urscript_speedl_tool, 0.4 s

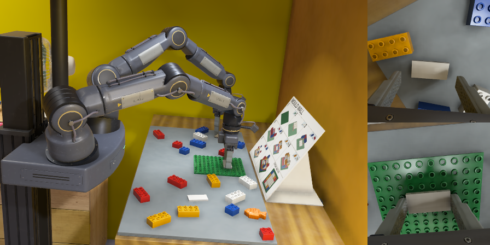R 211 630 1450, 0 100 0, -2 0 -100, 63. L 214 607 1792, 0 100 0, -52 0 -86, 80. Base. Camera 666, 2 32 95, 100 -7 0

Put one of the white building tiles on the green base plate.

speedl(in_tool([0.000, 0.001, 0.019, 0.00, 0.00, 0.00]), a=5) # right
rq_move(139) # right
speedl(in_tool([-0.001, 0.001, -0.001, 0.00, 0.00, 0.00]), a=5) # left
rq_move(70) # left
set_base([0.000, 0.000, 0.000])
